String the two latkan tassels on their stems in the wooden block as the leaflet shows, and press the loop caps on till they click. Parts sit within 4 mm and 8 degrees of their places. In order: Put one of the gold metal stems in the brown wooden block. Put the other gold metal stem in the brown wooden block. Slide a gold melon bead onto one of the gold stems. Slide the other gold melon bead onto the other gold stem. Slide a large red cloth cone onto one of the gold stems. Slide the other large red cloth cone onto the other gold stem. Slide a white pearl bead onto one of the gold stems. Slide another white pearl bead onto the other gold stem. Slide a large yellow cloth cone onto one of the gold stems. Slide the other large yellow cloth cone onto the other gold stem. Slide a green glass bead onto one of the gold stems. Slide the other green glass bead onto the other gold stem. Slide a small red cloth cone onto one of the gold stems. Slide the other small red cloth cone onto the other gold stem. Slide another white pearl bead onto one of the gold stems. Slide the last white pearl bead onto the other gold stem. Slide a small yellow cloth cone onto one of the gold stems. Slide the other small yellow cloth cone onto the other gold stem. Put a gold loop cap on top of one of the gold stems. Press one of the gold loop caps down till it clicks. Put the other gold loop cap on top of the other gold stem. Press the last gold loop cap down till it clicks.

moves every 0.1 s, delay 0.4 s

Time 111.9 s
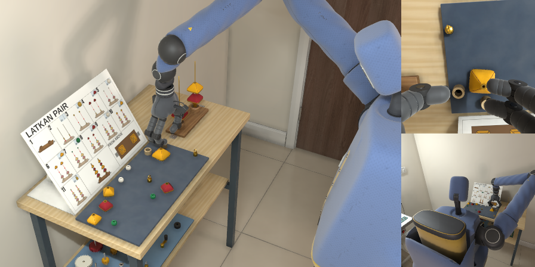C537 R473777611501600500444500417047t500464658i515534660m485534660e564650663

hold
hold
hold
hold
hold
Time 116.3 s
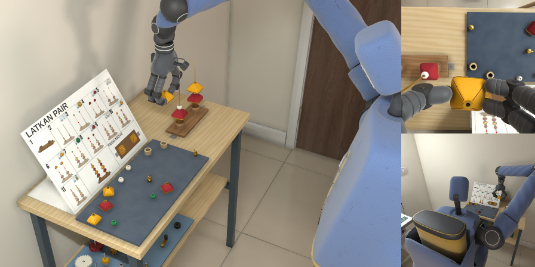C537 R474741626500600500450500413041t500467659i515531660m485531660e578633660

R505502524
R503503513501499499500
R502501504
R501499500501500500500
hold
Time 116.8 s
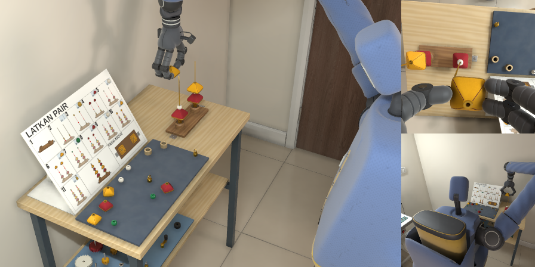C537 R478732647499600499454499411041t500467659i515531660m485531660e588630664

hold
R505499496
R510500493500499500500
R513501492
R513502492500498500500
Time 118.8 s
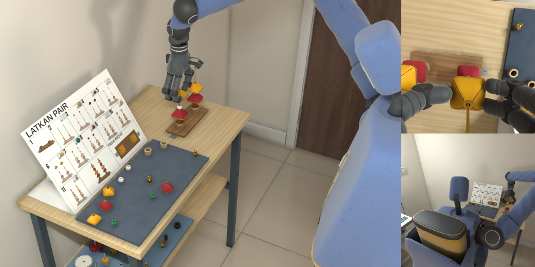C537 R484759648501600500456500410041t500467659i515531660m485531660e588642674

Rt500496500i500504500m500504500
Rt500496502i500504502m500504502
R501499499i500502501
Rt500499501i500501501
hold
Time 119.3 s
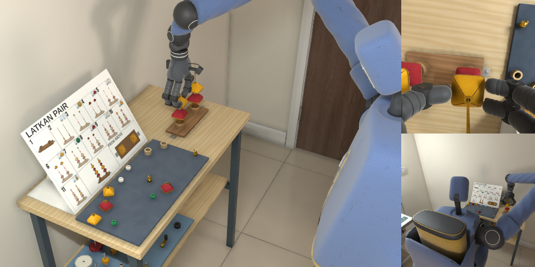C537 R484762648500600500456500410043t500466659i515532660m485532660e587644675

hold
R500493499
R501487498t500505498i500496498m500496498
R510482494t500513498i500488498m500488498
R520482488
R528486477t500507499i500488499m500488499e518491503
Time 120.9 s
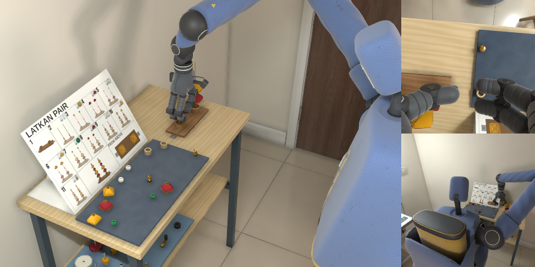C537 R487760619501600501456501410020t500477659i515519660m485519660e581639667

R475511451e464511471
R475511452e465512470
R475511451e465513468
R475512451500501501500e466513466
R476512453e469513465
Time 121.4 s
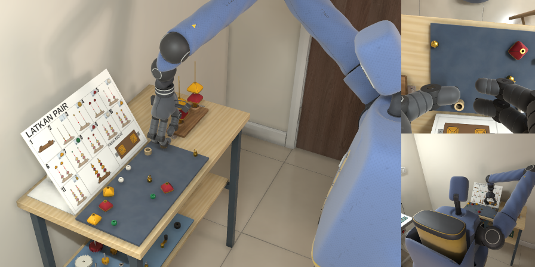C537 R475766597501600501456501410018t500478658i515519660m485518660e559643652

R475512451e469515463
R475510451e471516462
R475511451e472516461
R475512451e473518459
R475511452e475517457
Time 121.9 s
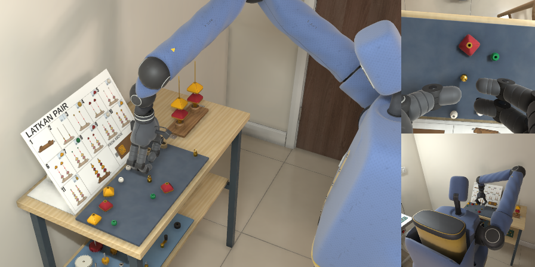C537 R460773569501600501455501411017t500479658i515520660m485519660e541648633

R476512453e477518456
R478510458e482516460
R482509464e485516466
R488505474499501501500e489512476
R493502485
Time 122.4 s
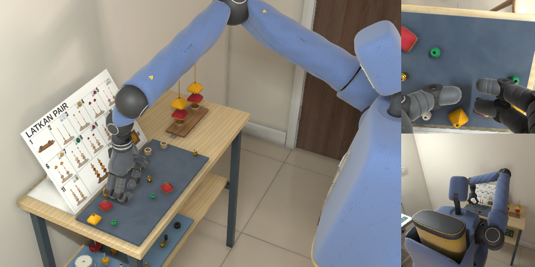C537 R446780543501600501455501411017t500479658i515520660m485519660e526656611

R497500494500500501500
R499499498
hold
hold
R501503500
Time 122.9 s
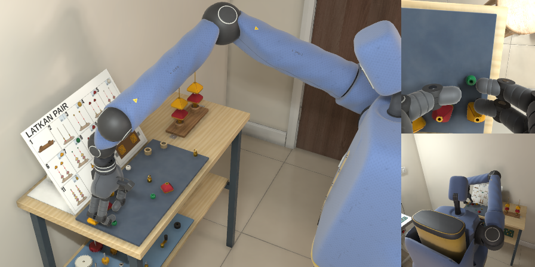C537 R437784528501600500454501411017t500479658i515520660m485519660e519662594

R501508499
R501514499
R501517499
R501515499
R501509499
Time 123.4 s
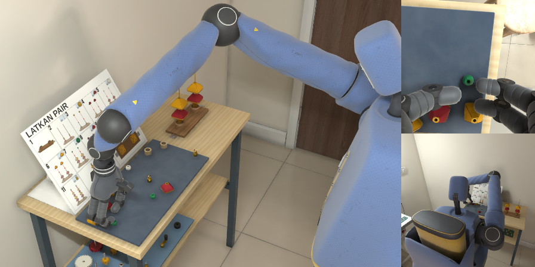C537 R437786527500600500454500411017t500479658i515520660m485519660e518662594

hold
hold
R501499500
Rt500505500i500496500m500495500
hold
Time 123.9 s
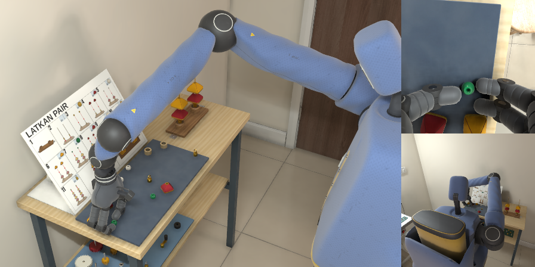C537 R437793526500600500454500411017t500479658i515520660m485519660e516667594

Ri500496500
Rt500499500i500501500m500501500
Rt500499499i500499499m500500499
hold
Rt500501500m500499500
hold
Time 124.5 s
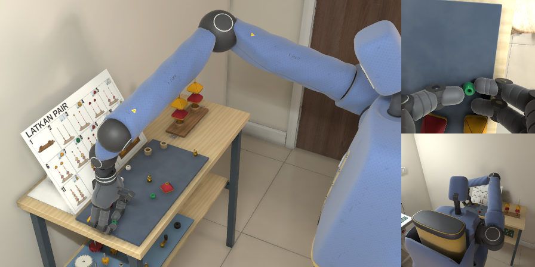C537 R437793527500600500454500411010t500483658i515517660m485515660e516667594

Ri500499500
hold
hold
R500494499t500501499i500498500
R501489500
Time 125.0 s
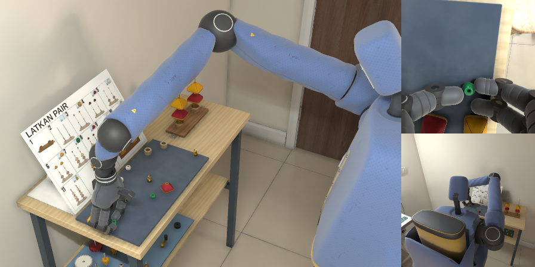C537 R437793527500600500454500411010t500483658i515517659m485515659e516667594

R503480504m500499500
R505474512e509484510
R510472527t500501500e514480523
R516475540e518480536
R519476547e520482542
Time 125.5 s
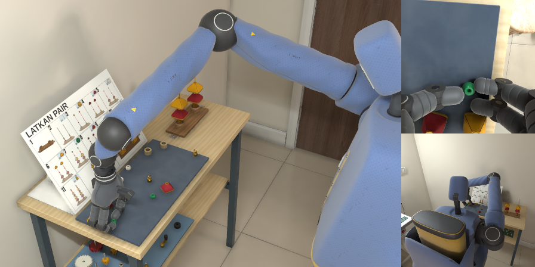C537 R437791527500600500454500411010t500483658i515517660m485515659e517666594

R519477549i500498499e522482542
R519476549e524483540
R519476549e525483538
R519477548e526484536
R519477548e527485534
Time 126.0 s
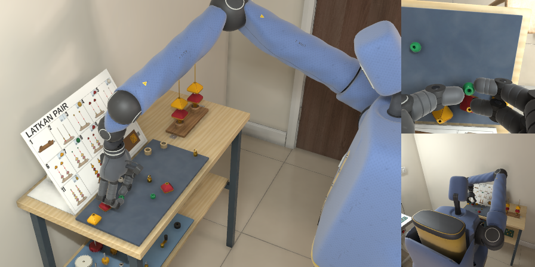C537 R443778542499600500454500411009t500483658i515516660m485514659e525655609

R518477547e528486532
R518477547e528486530
R518477547e529487529
R519477547e530488528
R519476547e531488526
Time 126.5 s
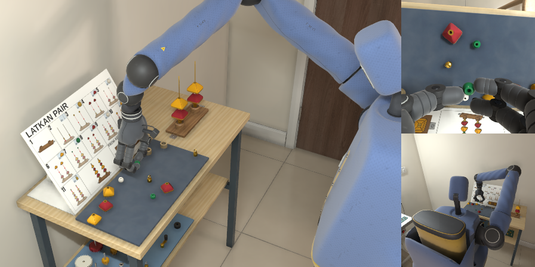C537 R453766568499600500454500411009t500483658i515516660m485514659e540646630

R518476547e530489524
R518477547e530490522
R518477547e531490521
R518477547e531490519
R519477548e530491518
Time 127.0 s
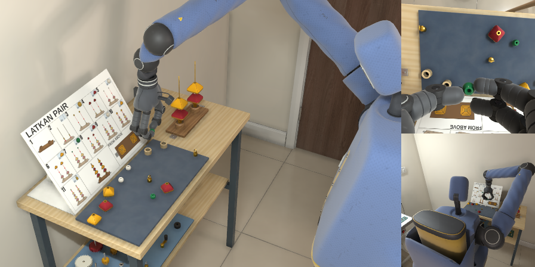C537 R463754594499600500454499411009t500483658i515516660m485514659e558638646

R519477546e529492516
R519477547e529492514
R518477548e528493512
R518478548e527495512
R519482549e525497512
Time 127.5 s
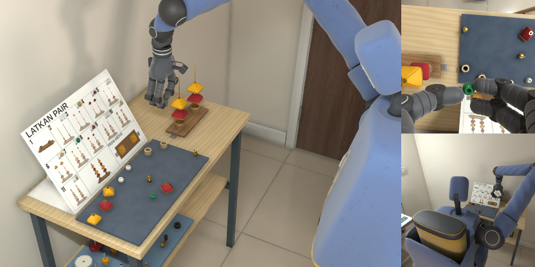C537 R473743620500600500454499411009t500483658i515516660m485514659e576632658

R520486550e524498512
R520492550e522501513
R520495550e520503513
R518499546e516505512
R515500539e513505510
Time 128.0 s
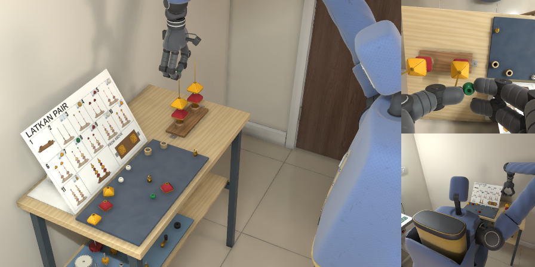C537 R482732644500600499454499411009t500483658i515516660m485514659e593628665

R511501526e508504507
R507500516
R503499506
hold
hold
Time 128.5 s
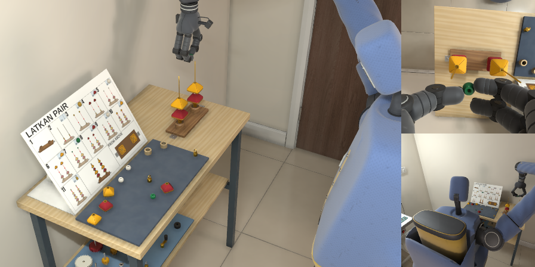C537 R493730672500600499454499411009t500483658i515516660m485514659e604629672

hold
R502503498
R504507498
R503510498
R502510498
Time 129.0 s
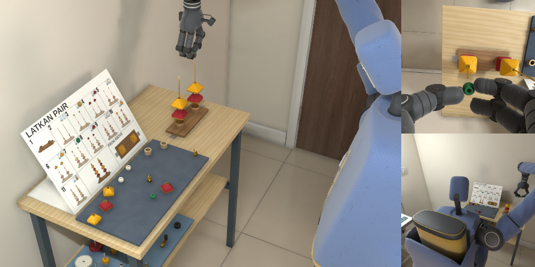C537 R495730676500600500454500411009t500483658i515516660m485514659e606630673

R501508498
R501506498
R500505498
R500506499
R500511499
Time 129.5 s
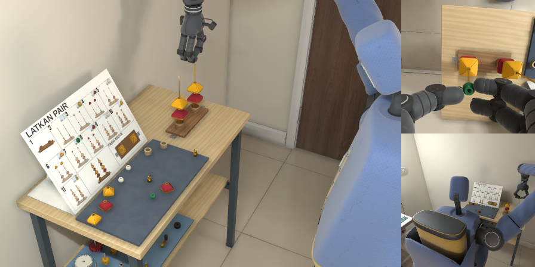C537 R496735676500600500454500411009t500483658i515516660m485514659e606632675

R501518499e497510506
R501526499e496513508
R501530499e495516510
R501531499
R500528498e495523514
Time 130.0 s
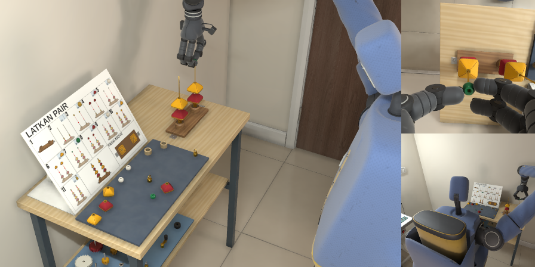C537 R496740676500600500454500411009t500483658i515516660m485514659e606634676

R500520498e497524515
R501512499e499520513
R501504499i500499500
Rt500499500i500501500m500501500
Rt500497500i500502500m500503500
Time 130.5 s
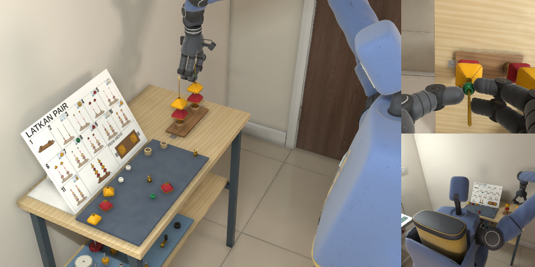C537 R496755676500600500454500411009t500483658i515516660m485514659e603642681

Rt500496500i500504500m500504500
Rt500496500i500504500m500504500
Ri500502500m500504500
Ri500501500
hold
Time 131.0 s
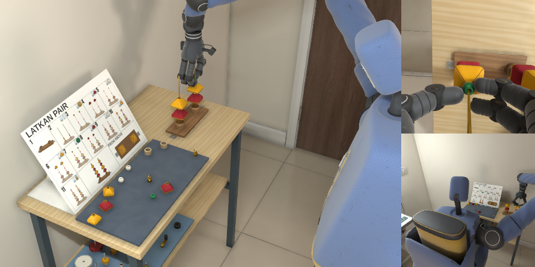C537 R496759676500600500454500411011t500482658i515517660m485515659e603646684

Rm500501501
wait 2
R502494498
R505488496i500499500
R513483492t500502499i500498499m500498499
R522481487t500501500i500499500m500499500
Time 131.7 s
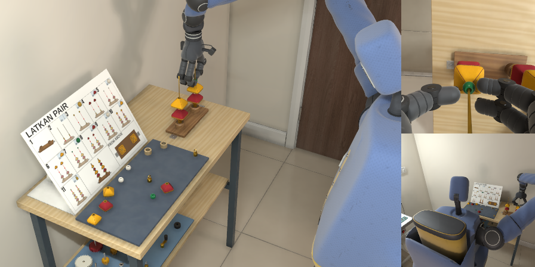C537 R496759676500600500454500411020t500478658i515521660m485520660e603646684

R532485478500499500500t500502499i500499499m500498499
R534492469t500500501i500499500m500499500e525497506
R518501459500498500500i500500501m500500501e506497500
R498508452500497499500i500500501m500500501e484498494
R485513449499497499500e469501491
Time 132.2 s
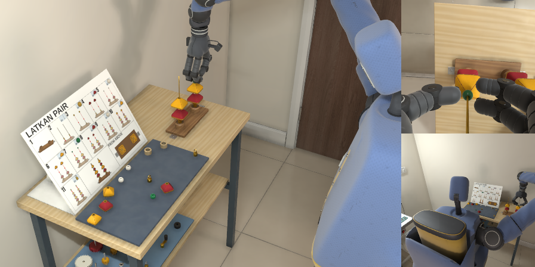C537 R503753672500600500454500411018t500479658i515519660m485519660e609644685

R480513450499497499500e465502489
R480512451499497500500e464503488
R480513451499497500500e463504487
R480513451499497501500e463504485
R480513451500497501500
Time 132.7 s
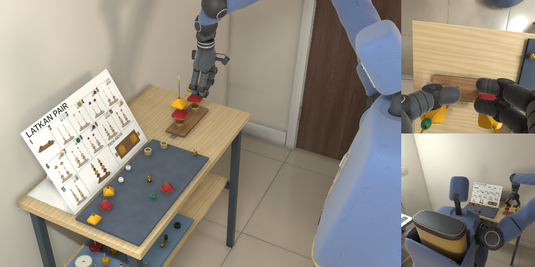C537 R506756650500600501458501409018t500479659i515519661m485519661e609642683

R480513450499496501500
R480512451499496500500e463506482
R480513451499497500500e462505478
R480512451500497501500e463507478
R480513451500497501500e463509477
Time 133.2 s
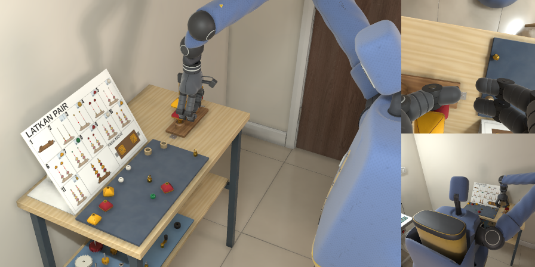C537 R494763625500600501463501407018t500479659i515519661m485519661e589642674

R480512452499497501500e464509475
R480513451499497500500e464510474
R481513452500497500500e464511472
R481513452500497501500e465511470
R481512452499497501500e467511469
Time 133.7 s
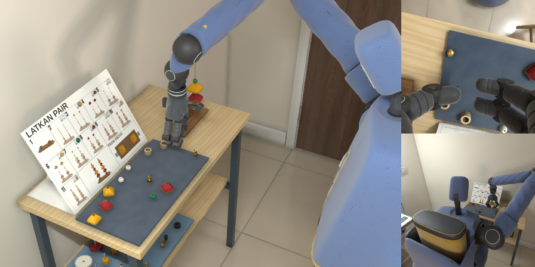C537 R483771599500600501469501405018t500479659i515519661m485519661e568644662

R480512452499497501500e468513468
R480513453500497501500e469514467
R483511457500497501500e473513469
R486509464500497501500e478511474
R490506475e485508482
